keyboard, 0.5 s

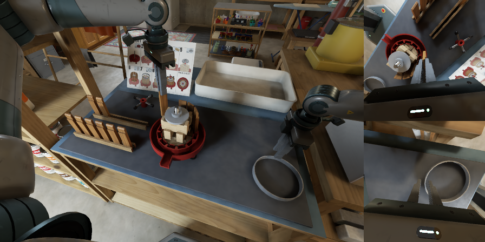R 379 523 331, 0 100 1, -29 1 -96, 24. L -76 346 495, -1 100 0, -55 -1 84, 8. Base. Head 17 46. Camera 583, 0 72 69, 100 0 0

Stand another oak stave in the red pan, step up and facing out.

R> d1 L> d24 f6 s8 e11 x8
